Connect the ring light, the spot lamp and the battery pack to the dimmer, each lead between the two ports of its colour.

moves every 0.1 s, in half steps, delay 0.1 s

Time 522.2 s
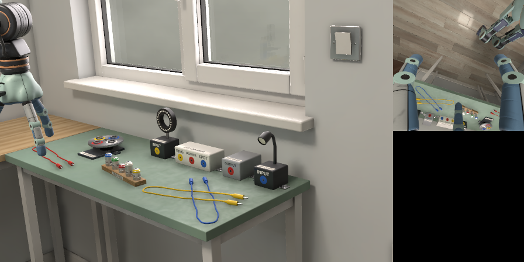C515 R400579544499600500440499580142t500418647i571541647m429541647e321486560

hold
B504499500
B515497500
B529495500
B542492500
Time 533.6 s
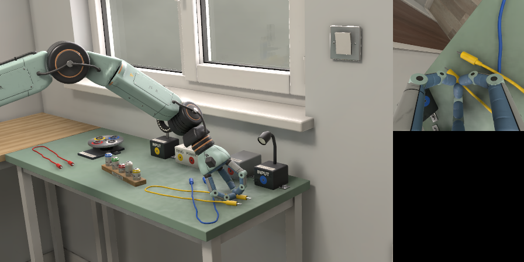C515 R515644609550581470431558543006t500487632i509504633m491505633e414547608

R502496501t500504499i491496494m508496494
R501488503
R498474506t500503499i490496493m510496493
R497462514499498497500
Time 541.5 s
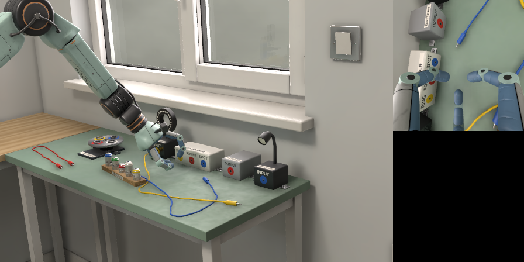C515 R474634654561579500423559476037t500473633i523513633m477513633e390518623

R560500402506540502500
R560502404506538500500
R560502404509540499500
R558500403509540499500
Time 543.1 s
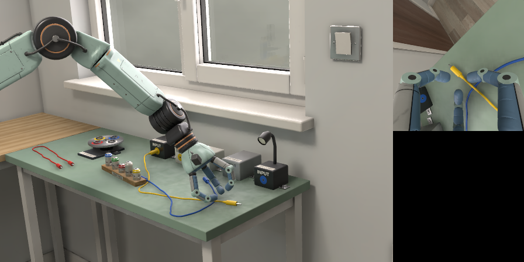C515 R505639601552581473428559537032t500477633i521512633m479512633e409531603

R508514496t500503500i496497500m504498500
R508514496501500503500t500503500i496498500m504498500
R508512496t500503500i496498500m504498500
R503512497t500504500i495498500m504498500
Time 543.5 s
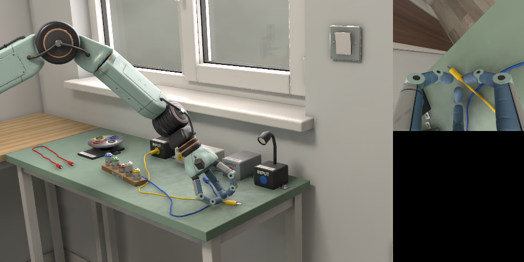C515 R507642601552582474427558537022t500481633i516509633m484509633e410534603

R500512500t500504500i496498500m504498500
R500510500t500504500i496497500m504498500
R502506501t500504500i496497500m504498500
R500504500t500505500i496498500m504498500
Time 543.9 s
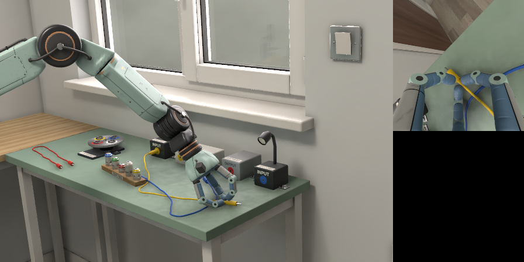C515 R507644600552582474427558537011t500486633i511506633m488507633e411536603

R500504500t500500499i495498500m504498500
Rt500499500i495498500m504497500
Rt500502499i498499498m502499498
Rt500505497i495498495m505498495
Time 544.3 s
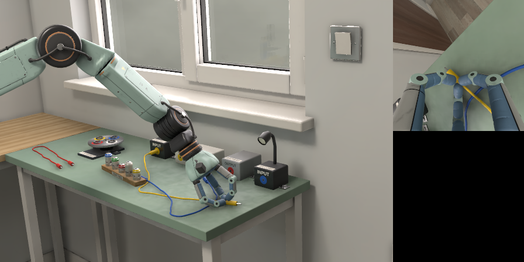C515 R507644600552582474427558537007t500487633i508504633m491505633e411536603

Rt500506497i494497495m506497495
Rt500506497i493496494m507496495
R500496500i492496494m508496495
R500488500500498500500t500503500m508496494
R499476504501498498500t500503499i491496493m509497493
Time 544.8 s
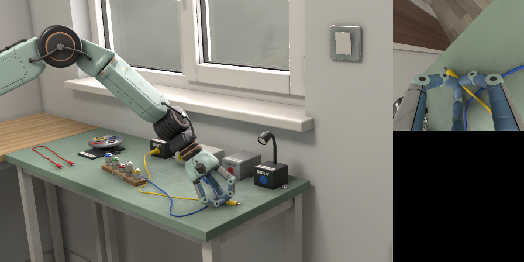C515 R507644600552582474427558537002t500492629i508503633m491503632e411536603

R500466513501498498500t500504499i490496493m510496493
R498460537501490496500t500504498i489495492m511496492
R499456561504478495500t500504498i488495491m512495492
R495464583504466493500t500505498m512494491
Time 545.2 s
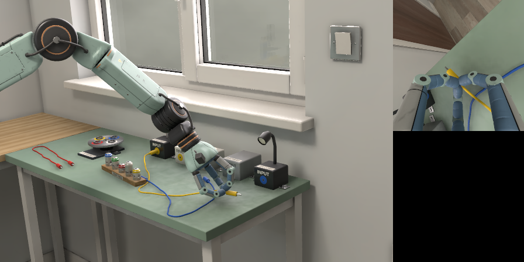C515 R507637604554581477427559534002t500493630i508503633m491504633e408531604

R490472598504458493500t500505497i487494490m513494490
R478480602504454495500
R466488600505454497500
R455494597504452499500
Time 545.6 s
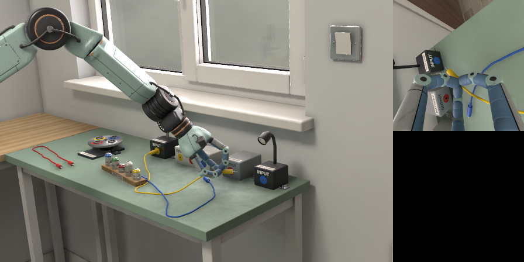C515 R505631625562578496423562513001t500493630i508503633m491504633e404525607

R447502594503452499500
R443504588504454499500
R438508583504456501500
R433510581504456499500
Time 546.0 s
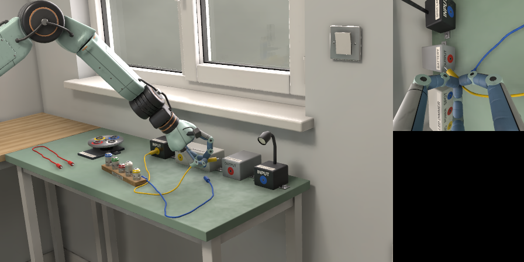C515 R495630647560578520423562487001t500493630i508503633m491504633e399521611

R429512580504456499500
R422516575506456500500
R420520568506458502500
R430522559506466502500
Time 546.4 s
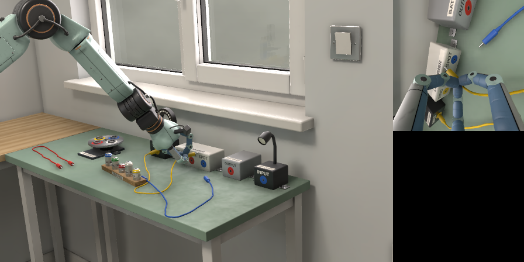C515 R479633665549577541431563464001t500493630i508503633m491504633e396519615

R442526548503476503500
R469528530501486503500
R491526514501494503500
R501516504
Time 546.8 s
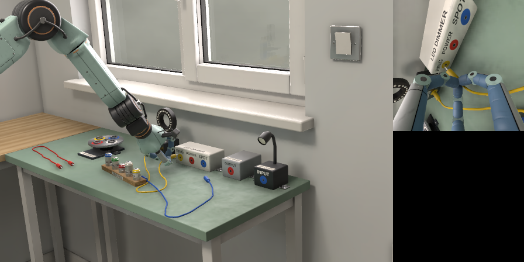C515 R467638676540576551438563453001t500493630i508503633m491504633e396521618

hold
hold
hold
R504500501499500502500t500507496i485493488m515493488
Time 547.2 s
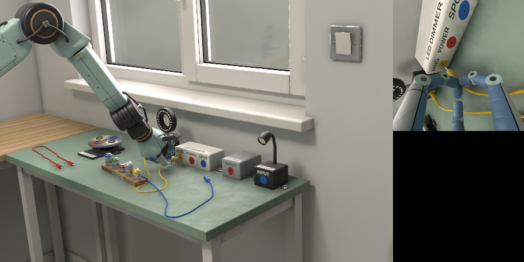C515 R467640677539576552438563453001t500493630i508503633m491504633e396523619

R507500504497500501500t500508495i483492486m516492486
R506500506497500501500m517492486
R504500506t500508495i483491485
R506500506
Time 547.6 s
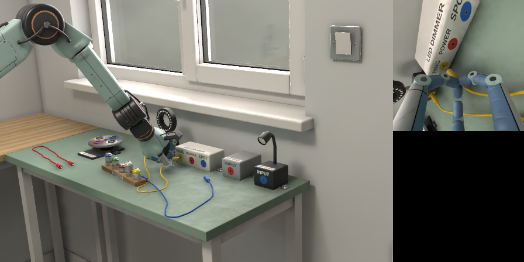C515 R468640678538577551437562452001t500494630i508503633m491504633e397524619

R506500506i482491485
R504500506
R504500506
R506500506
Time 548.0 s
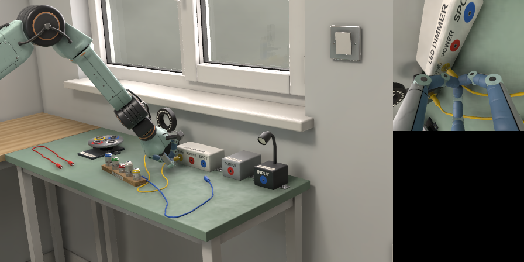C515 R469640679538577551437562452001t500494630i508503633m491504633e397525620

R509500510t500509494m517491485
R511500510
R513500511
R515498513
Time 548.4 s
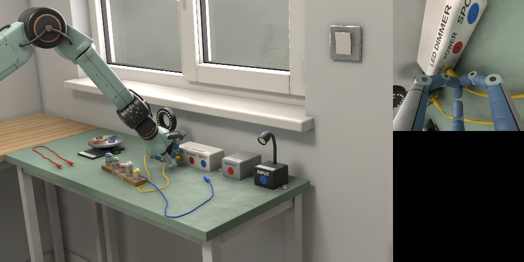C515 R471640681538578551437562452000t500495630i508504634m491504633e398526620

R513500513
R511500510m518490485
R510500508
R505500504
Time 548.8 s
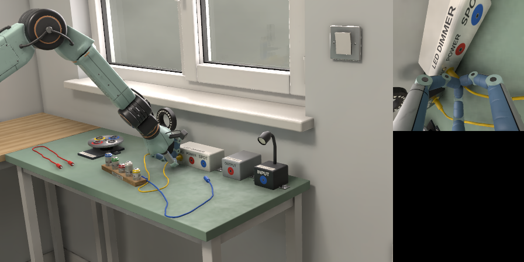C515 R471640681537578551437562452000t500496630i508505634m491505634e398527621

R500500500
R499502497i482489484
R497502495
R497500495
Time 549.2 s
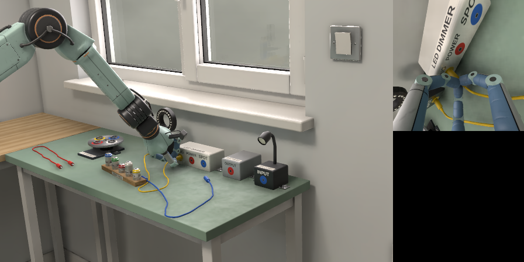C515 R471640681538577551438562452000t500495630i508504634m491504634e398526621

hold
Rm518491484
Rt500506497i485493489m514493489
Ri486493489m514494489
Rt500506496
hold
Rt500500498i492497492m508497492
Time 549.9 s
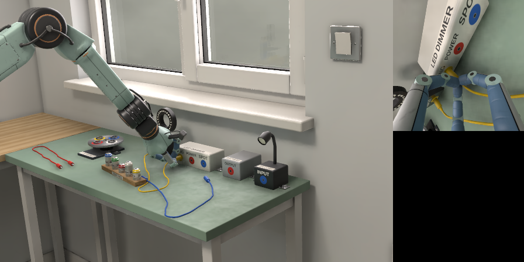C515 R471640681538577551437562452000t500494631i508503634m491503634e398526620

Rt500489501i505504497m496504497
Rt500481502i513509499m487509499
Rt500483503i515510500m486511500
Rt500490501i511507501m489507501
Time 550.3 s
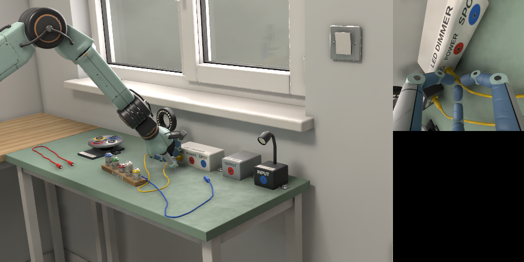C515 R471640681538577551437562452021t500480632i515508632m484508632e398526620

Rm495503500
hold
hold
hold
R498500499
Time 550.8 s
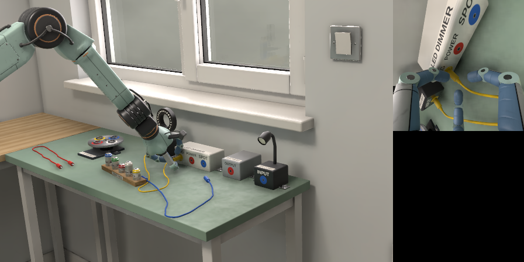C515 R471640681538577551437562452037t500474633i523513632m477513632e398526620

R494496494
R490488486
R501476471503492499500
R518470453503480497500
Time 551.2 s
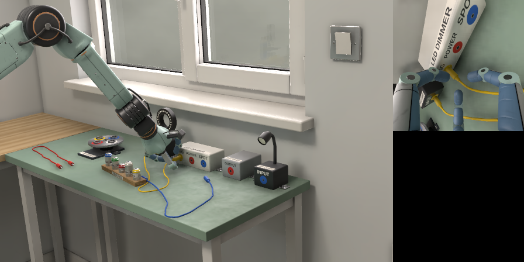C515 R470639679538577551438562452037t500474633i523513632m477513632e397524619

R541478434506464496500
R555492424508448496500
R558500420504442495500
R556502422501442492500
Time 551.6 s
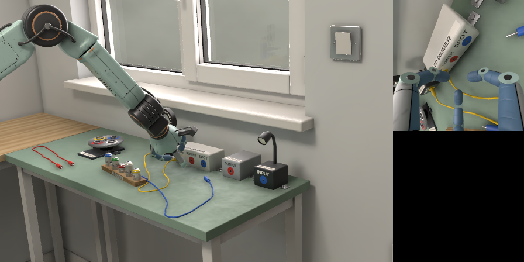C515 R478634664522574564458566438038t500474633i523513632m477513632e407528605

R550502428497442491500
R548504432493442489500
R548508432487444487500
R547512436483450488500
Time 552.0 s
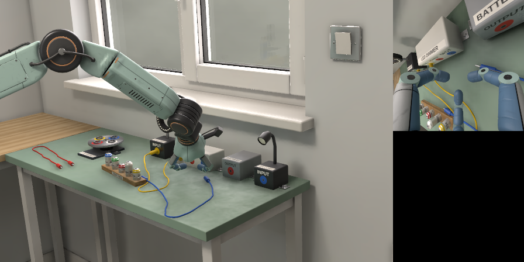C515 R487634650501575567489566426038t500474633i523513632m477513632e415541597

R539518448487470489500
R530522461494488494500
R516514478
hold
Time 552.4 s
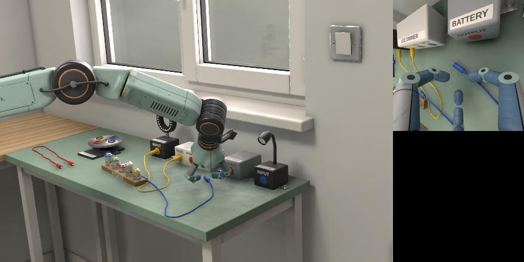C515 R495638638490581558512559420038t500474633i523513632m477513632e420558592

hold
hold
hold
hold
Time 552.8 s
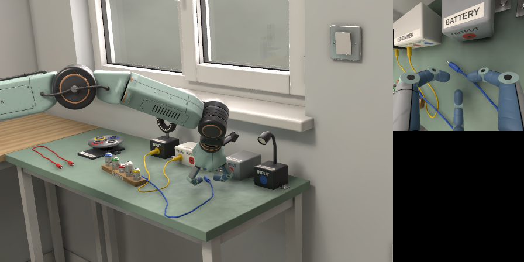C515 R496639637491581558512559420038t500474633i523513632m477513632e421559592

R503504505t500506500i496498500m504498500
R502508511500498500500
R502510518t500505500i496498500m504498500
R502512520501498498500t500503500i496498500m504498500
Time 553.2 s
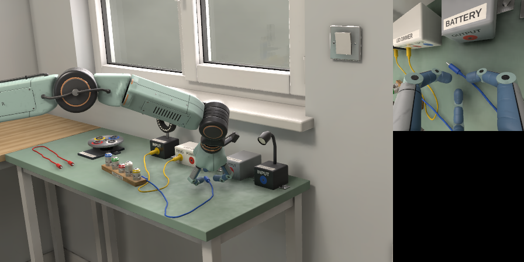C515 R496640639490581558513559420029t500479633i520512632m480511632e421563593

R502514518t500502500i496497500m504498500
R504512514t500503500i496497500m504498500
R501514509502500501500t500503500i496497500m504497500
R501512504t500504500i496498500m504497500
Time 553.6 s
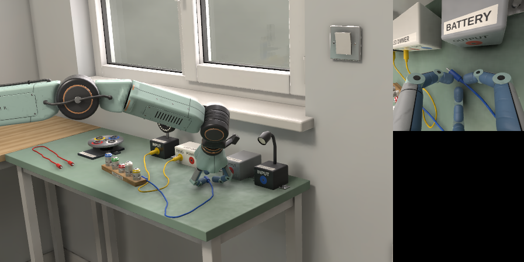C515 R497643642490581558514559421020t500482633i516509633m484509632e421566594

R500510500t500504500i496498500m504497500
R500508500t500504500i496498500m504498500
Rt500505500i496498500m504499500
Rt500502500i496498500m505499500
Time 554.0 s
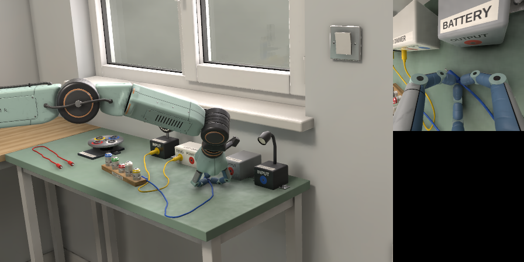C515 R497644642490580559514560421010t500487633i511506633m488505632e421568594

Rt500499500i495498500m504499500
Rt500500499i499500500m501500500
Rt500505497i495498496m505498496
hold
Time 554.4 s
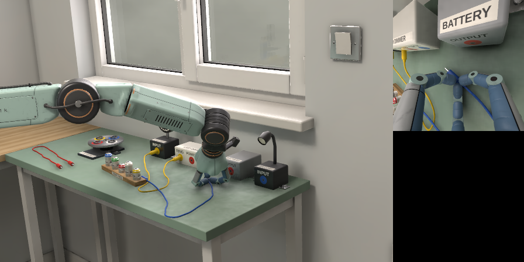C515 R497644642490580559514560421007t500487632i509504633m490504633e421569594

Ri494497495m506498496
R500500500t500503499m507497495
R500492500i493497495
R503478497t500503499i492496494m508497494
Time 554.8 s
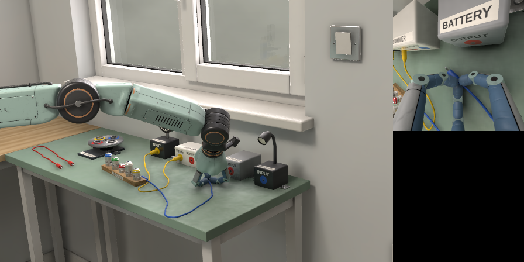C515 R497644642490580559514560421003t500491630i509504632m491504632e421568594

R506464487500506500500t500503499i492497494m509497494
R513462473499524504500
R523464457498542506500i491497494
R532476449499550504500t500503499i491496493
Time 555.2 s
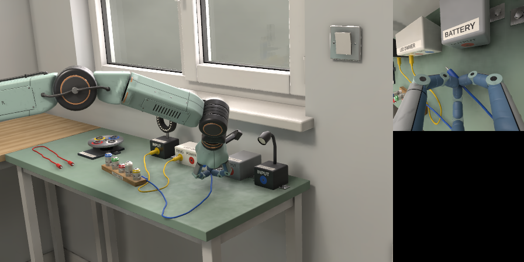C515 R500636637498580559499559419002t500493629i509503632m491503632e420556591

R540486450499554502500t500504499i490496493m511496493
R544496450500554500500t500504498i488495491m512495491
R548498451501554498500t500505498
R550498451501556496500i487494490m513494490
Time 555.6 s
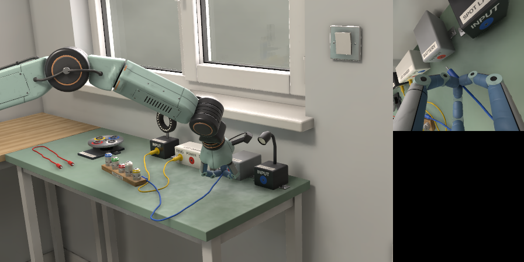C515 R510634625522580556466560427002t500493630i509504633m491504633e418546587

R551502454502554494500
R555508462503548492500
R554516472503540492500
R536522487502522494500
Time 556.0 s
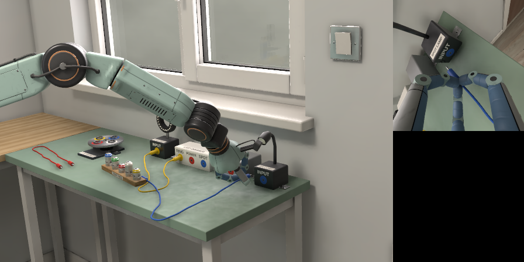C515 R521636617542578546446562443001t500493630i509504633m491504633e418545586

R516524501
R505516504t500504498i488495492m511495492
Rt500503499i490496493m510496493
hold
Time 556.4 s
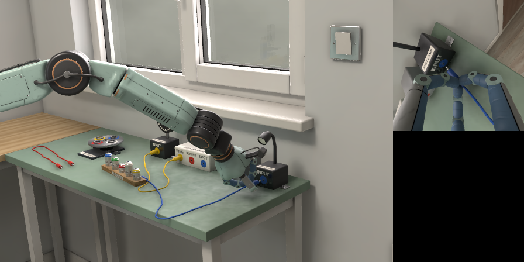C515 R525639616546577544444564447001t500493630i509504633m491504633e419550586

hold
R503502503t500505498i488494491m512494491
R506504506501498498500t500505497i487494490m513494490
R508504507501496498500
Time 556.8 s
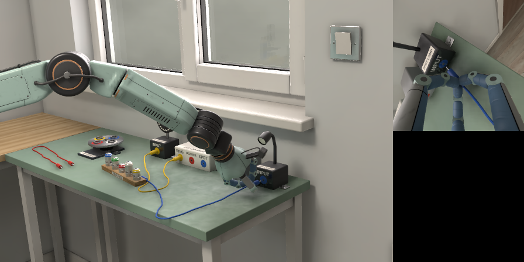C515 R525640616546577544444564447001t500494630i509504633m491504633e419550587

R508500507
R506500506
R506500506
R506500506
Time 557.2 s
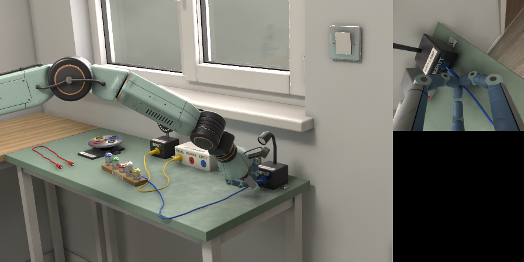C515 R527640618546577545446564446001t500494630i509504633m491504633e420553587

R506500506
R506500506
R509500510
R511500510t500506496i485493488m515493488
